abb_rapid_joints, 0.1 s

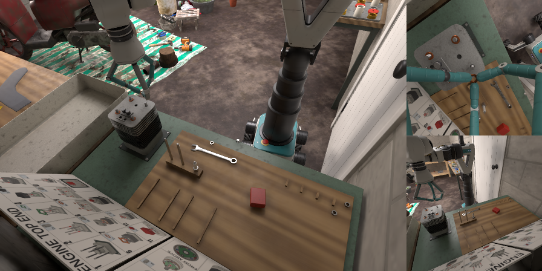R joints 74 79 -57 117 93 -104 -72, 469 -452 199, -1 -1 -100, -33 94 0, 10, tips 0 -12 166, 10 5 167, -9 6 167. Torso joints 316. Base. Camera 905 -74 662, -57 -25 -78, -32 94 -7
MoveAbsJ [73.7,79.4,-56.9,117.5,92.9,-104.5,-72.1], vmax, fine, tool0;
g_MoveTo 9.9;
Set_thumb [0.0,-11.6,166.0];
Set_index [10.0,5.4,166.7];
Set_middle [-9.4,5.7,167.0];
Set_torso [316.4];
Set_base [0.0,0.0,0.0];

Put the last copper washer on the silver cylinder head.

MoveAbsJ [72.6,79.8,-57.4,117.5,91.9,-103.2,-72.7], vmax, fine, tool0;
g_MoveTo 0.0;
Set_thumb [0.0,-6.7,163.5];
Set_index [5.8,2.6,163.9];
Set_middle [-4.4,2.8,164.7];
Set_base [0.1,-0.1,0.0];
